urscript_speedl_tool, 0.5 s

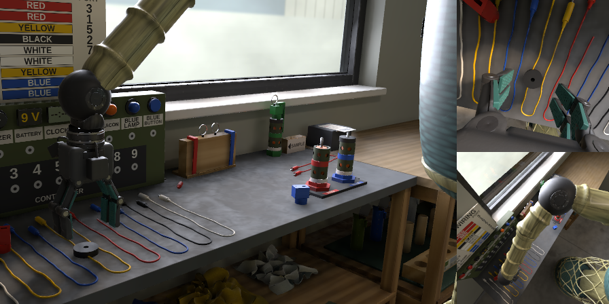R -238 362 866, 0 100 0, 73 0 68, 80. Base. Camera 423, 1 24 97, 100 -5 0

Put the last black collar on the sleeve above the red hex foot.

speedl(in_tool([0.007, -0.001, 0.035, 0.00, 0.00, -0.02]), a=5)
rq_move(119)
set_base([0.000, 0.000, 0.000])
